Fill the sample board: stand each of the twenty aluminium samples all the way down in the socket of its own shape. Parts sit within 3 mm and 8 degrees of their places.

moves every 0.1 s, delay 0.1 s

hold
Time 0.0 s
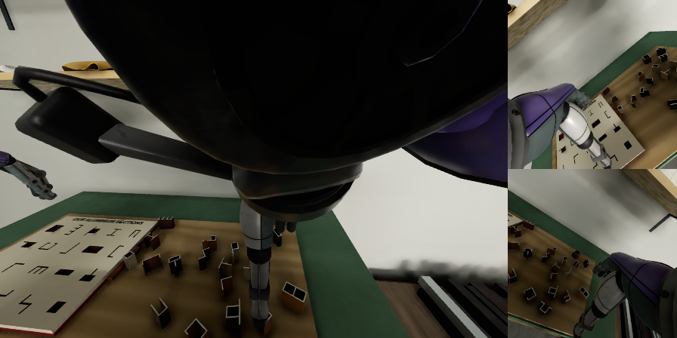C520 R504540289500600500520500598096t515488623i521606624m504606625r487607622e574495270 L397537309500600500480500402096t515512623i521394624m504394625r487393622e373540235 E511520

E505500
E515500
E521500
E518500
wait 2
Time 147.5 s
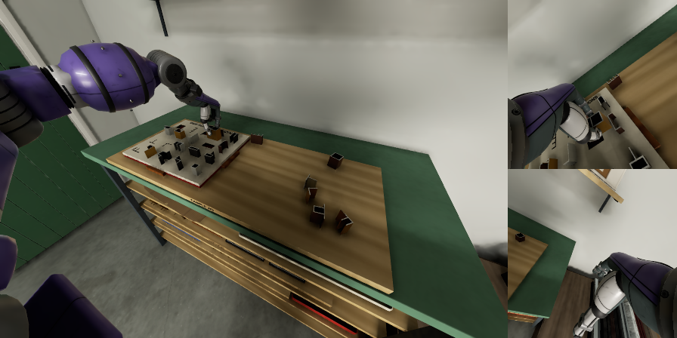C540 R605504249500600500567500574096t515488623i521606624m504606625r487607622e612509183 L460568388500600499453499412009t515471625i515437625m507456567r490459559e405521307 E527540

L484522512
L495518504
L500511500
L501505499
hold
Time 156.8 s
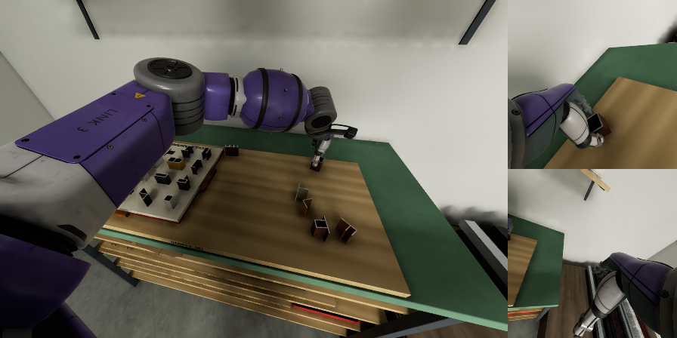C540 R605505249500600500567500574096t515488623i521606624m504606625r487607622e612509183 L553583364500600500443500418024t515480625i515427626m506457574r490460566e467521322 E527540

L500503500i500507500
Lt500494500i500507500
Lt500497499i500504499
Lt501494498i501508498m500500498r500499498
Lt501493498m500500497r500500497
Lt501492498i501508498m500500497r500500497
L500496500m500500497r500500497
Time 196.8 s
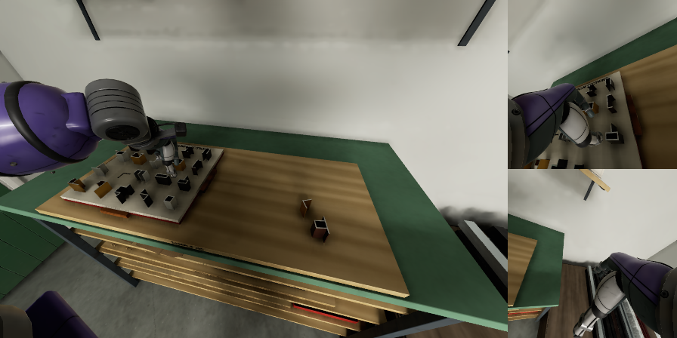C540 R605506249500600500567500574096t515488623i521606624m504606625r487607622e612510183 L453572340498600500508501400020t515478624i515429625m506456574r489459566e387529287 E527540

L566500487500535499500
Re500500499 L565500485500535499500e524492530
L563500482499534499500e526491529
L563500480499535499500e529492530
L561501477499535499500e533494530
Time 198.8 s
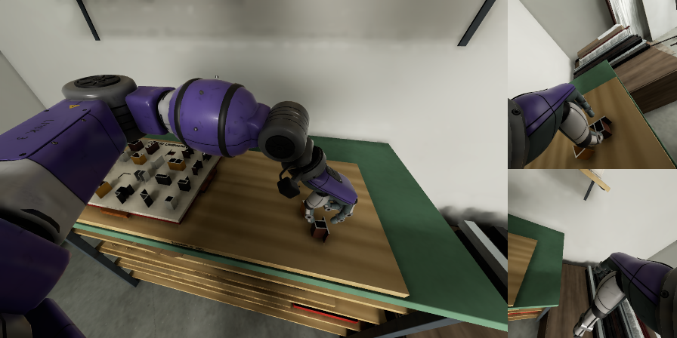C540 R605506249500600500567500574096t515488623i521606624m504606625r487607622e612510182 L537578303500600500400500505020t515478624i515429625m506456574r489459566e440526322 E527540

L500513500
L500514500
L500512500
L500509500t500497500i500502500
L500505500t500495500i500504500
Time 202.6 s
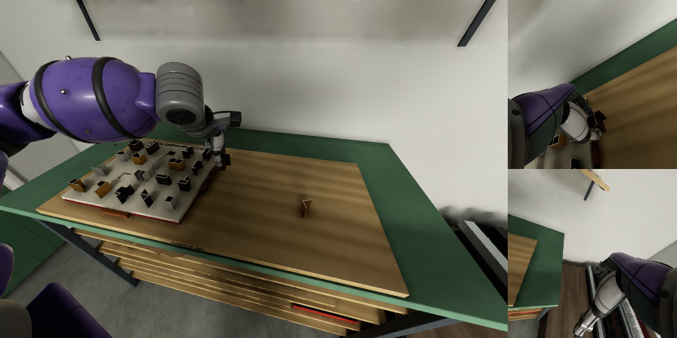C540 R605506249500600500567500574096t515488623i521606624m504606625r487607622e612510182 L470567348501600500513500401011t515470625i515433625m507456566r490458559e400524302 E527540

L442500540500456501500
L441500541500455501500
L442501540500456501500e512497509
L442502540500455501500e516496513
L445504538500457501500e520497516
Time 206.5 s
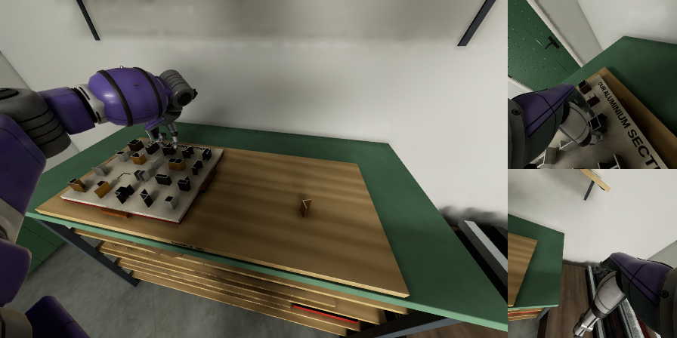C540 R605506249500600500567500574096t515488623i521606624m504606625r487607622e612510182 L425576379501600500597499478020t515477625i515429625m507457573r490460564e409526310 E527540

L552488472500516500500t500494500i500510500e500494500
L563496466500519500500t500495500i500505500e504494504
L565499465499520500500t500495500i500505500e512495507
L567501464499521500500t500495499i500504499m500500499r500500499e518497511
Re500500500 L566501465499520500500t500498500i500503500m499500500r500500501e524492513
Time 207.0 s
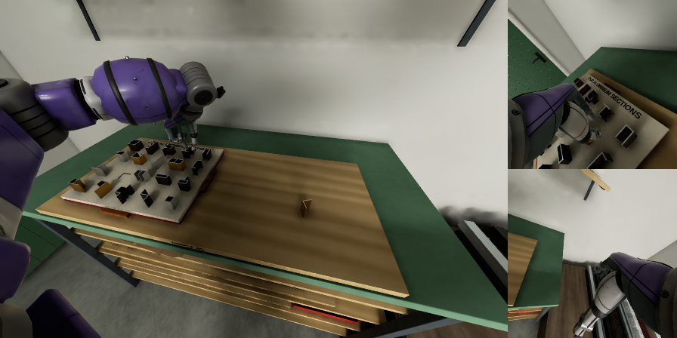C540 R605506249500600500567500574096t515488623i521606624m504606625r487607622e612510182 L453572364500600500586500450007t515468625i515438626m507457575r490460566e412524312 E527540

L567501464499520500500t500497499i500503499m500500499r500500499e531481514
L565500466499520500500t500501500i500499500m500499500r500500501e536472513
L566500465500521499500i500499500e541468511
L566500465500520499500m500500501e546476511
L565500465499520500500e549485510
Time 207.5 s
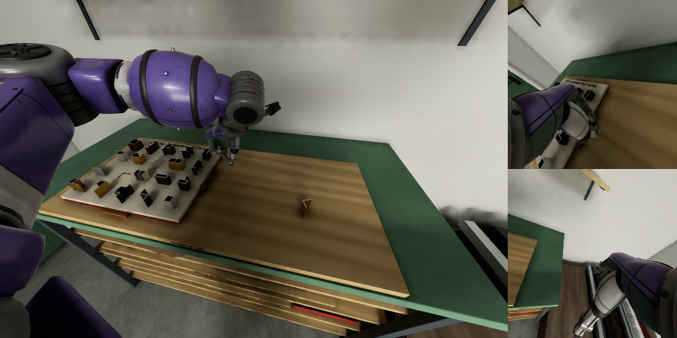C540 R605506249500600500567500574096t515488623i521606624m504606625r487607622e612509182 L487572346500600501563501422005t515467624i516439625m506456574r490460566e432511318 E527540

L566501465499520500500e553490508
L565501465499520500500e553494505
L567499465500521499500e556495501
L560503468500519499500e552499498
L553507472500516499500e547502496
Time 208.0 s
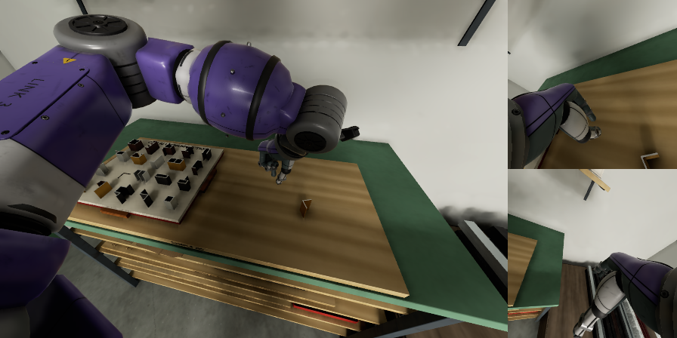C540 R605506249500600500567500574096t515488623i521606624m504606625r487607622e612510182 L521572328499600500531501405005t515468624i516439625m506456575r490460567e460508320 E527540

L535511481499511499500
L519512490500506499500
L507511496
L501505499500501500500
L500501501
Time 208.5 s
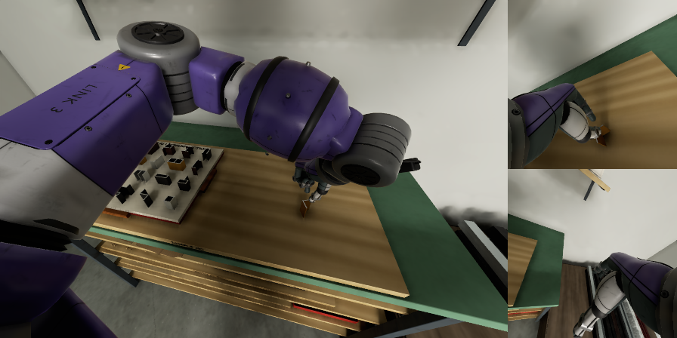C540 R605506249500600500567500574096t515488623i521606624m504606625r487607622e612510182 L534577321500600500518500402005t515468624i516439625m506456575r490460567e470511319 E527540

hold
hold
L499503500
L499507500
L500512500
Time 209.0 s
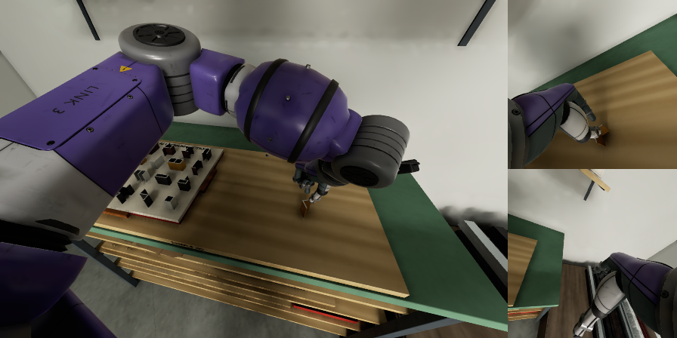C540 R605506249500600500567500574096t515488623i521606624m504606625r487607622e612510182 L534578321500600500517500402005t515468624i516439625m506456575r490460567e469512320 E527540

L500515500
L500513500
L500509500
L500506500t500495500i500504500
L500504500
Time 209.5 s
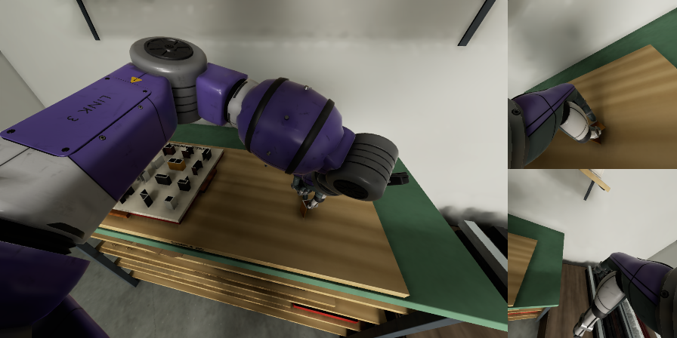C540 R605506249500600500567500574096t515488623i521606624m504606625r487607622e612510182 L534584321500600500518500402005t515468624i516439625m506456575r490460567e470515320 E527540

Li501504500
Lt500496500i501504500
Lt500496500i501504500
Lt500496500i500504500
Lt500496500i500504500
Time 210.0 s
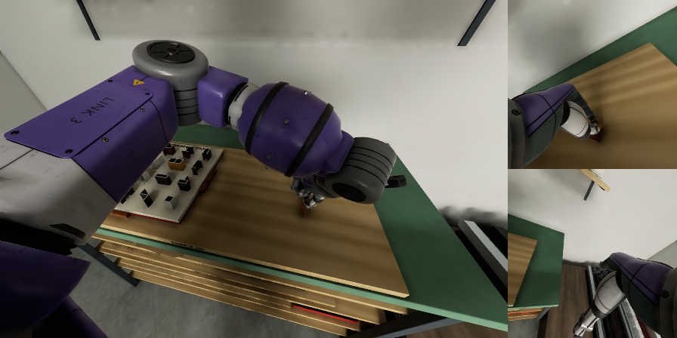C540 R605506249500600500567500574096t515488623i521606624m504606625r487607622e612510182 L534584321500600500518500402000t515461624i517445626m506456575r490460567e470515320 E527540

L500497500t500497499i500503499m500500499r500500499
L500493500t500497498i501504498m500500497r500500497
L500486500t500494498i501507498e498488498
L500478500m500500497r500500497
L500473500m500500497r500500497
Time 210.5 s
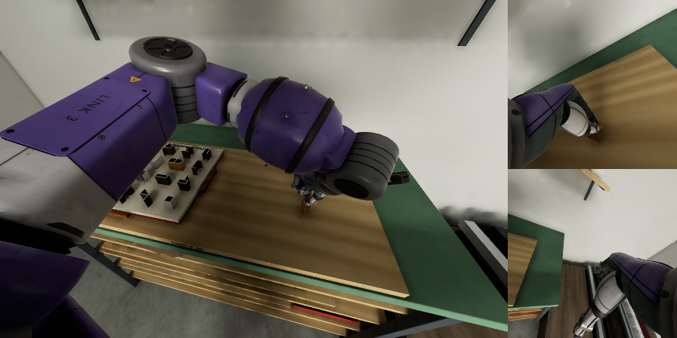C540 R605506249500600500567500574096t515488623i521606624m504606625r487607622e612510182 L534580321500600500518500402000t515460624i516447626m506456572r490460564e470512320 E527540

L500474500m500500497r500499498
L500482500
L500492500
hold
L500500500
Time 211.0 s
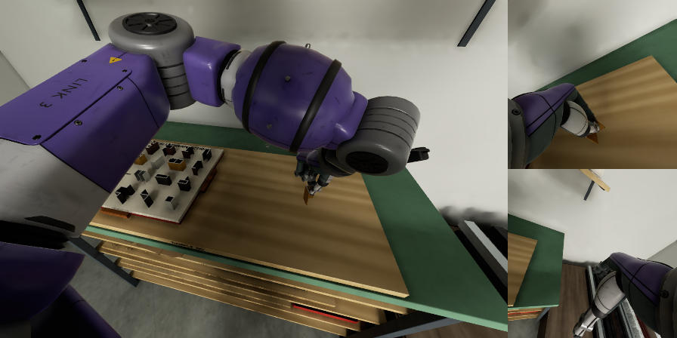C540 R605506249500600500567500574096t515488623i521606624m504606625r487607622e612510182 L534572321500600500518500402000t515460625i516447626m506456569r490459561e468508319 E527540

hold
L497497500
L492492502
L477489505500501500500
L459490509500503500500e453494503
L443494513501504500500e436497501
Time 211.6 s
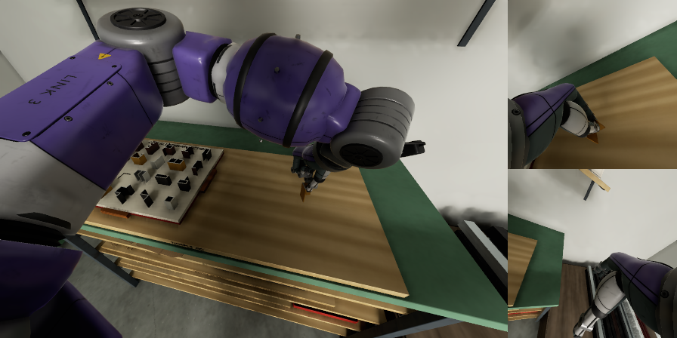C540 R605506249500600500567500574096t515488623i521606624m504606625r487607622e612510182 L528568322500600500516500401000t515460625i516447626m506456569r490459561e458506320 E527540

L434497515501504501500e426501496
L430499516501504501500e420509489
L430500516501504501500e418513480
L429500516502504501500
L430500515502504501500
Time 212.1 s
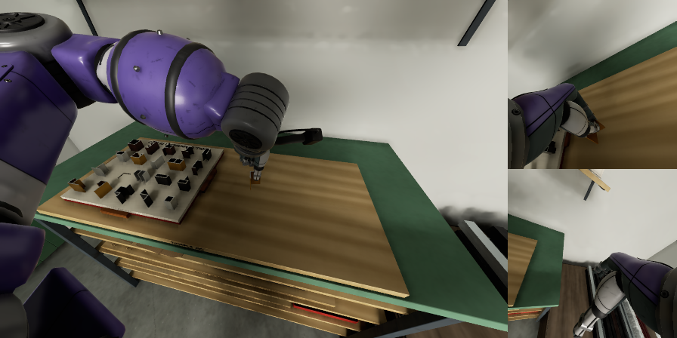C540 R605506249500600500567500574096t515488623i521606624m504606625r487607622e612510182 L493567330499600503509503400000t515460625i516447626m506456569r490459561e417511312 E527540

L431500515501504500500
L430501516501504500500
L430500516502504501500
L429500516502504501500
L428500516502504501500
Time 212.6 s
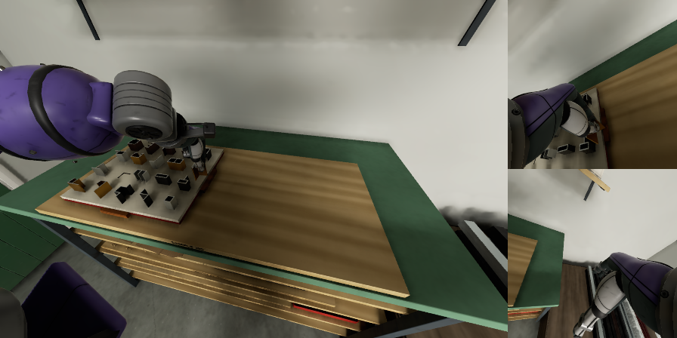C540 R605506249500600500567500574096t515488623i521606624m504606625r487607622e612510182 L458567338500600505501505400000t515460625i516447626m506456569r490459561e385531283 E527540

L428501516501504501500
L429500516501504501500
L429500516502504501500e491522457
L431502515502504501500e495512467
L432503515502504500500
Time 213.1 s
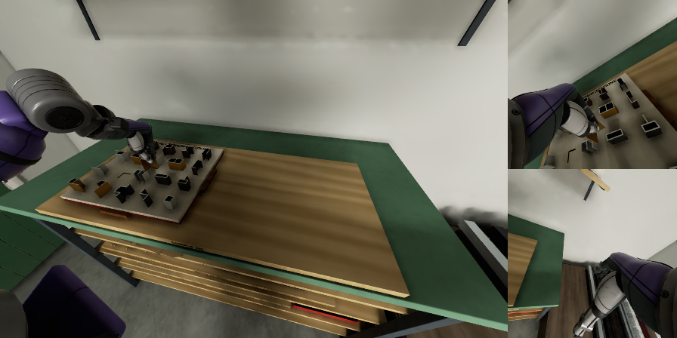C540 R605506249500600500567500574096t515488623i521606624m504606625r487607622e612510182 L422567346500600508494508400000t515460625i516447626m506456569r490459561e377543259 E527540

L441509513501504501500
L455518510501503501500
L475522506501502501500
L490520502
L499514500
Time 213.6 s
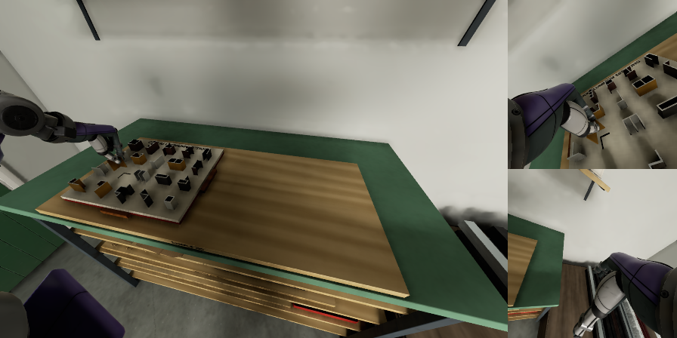C540 R605506249500600500567500574096t515488623i521606624m504606625r487607622e612510182 L399574352500600510489509401000t515460625i516447626m506456569r490459561e377544252 E527540

L501508500e501504500
hold
hold
hold
hold
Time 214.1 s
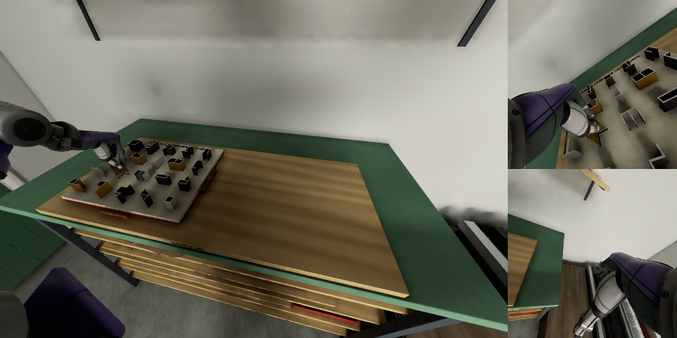C540 R605506249500600500567500574096t515488623i521606624m504606625r487607622e612510182 L399577352500600510489510401000t515460625i516447626m506456569r490459561e377545252 E527540

L500502500
L500505500
L500506500
L500505500
L500504500
L500504500
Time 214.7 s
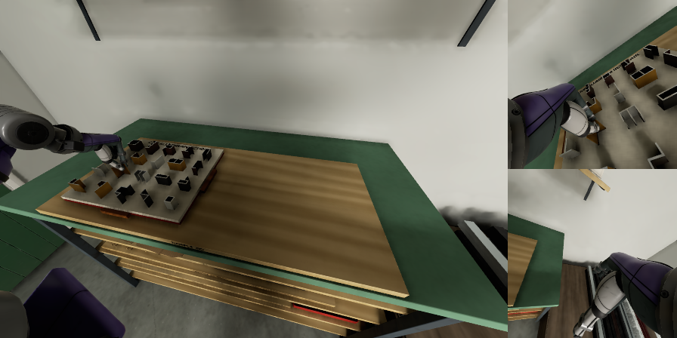C540 R605506249500600500567500574096t515488623i521606624m504606625r487607622e612510182 L399580352499600510489510401000t515460625i516447626m506456569r490459561e377545252 E527540

L500505500
L500505500
L500505500
L500504500
L500503500t502494499r500500499
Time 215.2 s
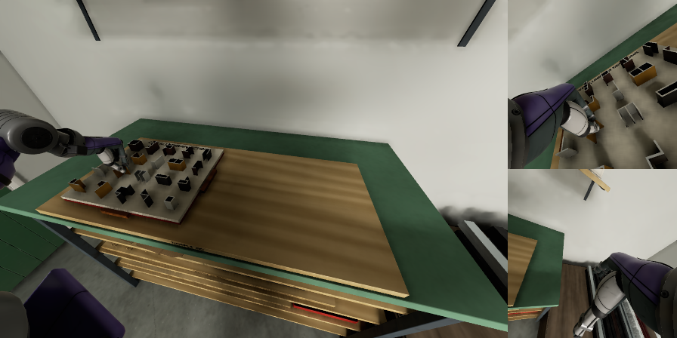C540 R605506249500600500567500574096t515488623i521606624m504606625r487607622e612510182 L399582352500600510489510401000t515460625i516447626m506456569r490459561e377545251 E527540

hold
hold
L500501500t501496499i501504499
L500502500t500499499i500502499
Lt500501500i499500500
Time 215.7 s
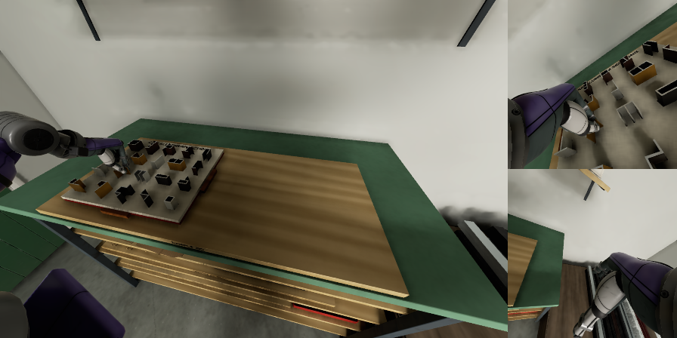C540 R605506249500600500567500574096t515488623i521606624m504606625r487607622e612510182 L399582352500600510489510401000t515460625i516446626m506456569r490459560e377545252 E527540

Lt500501500i500498500
Lt500501500
Lt500502500i499496500
Lt500505499i498491500m500500501r500500501
L500497500t500507499i498487499m500500503r500501503
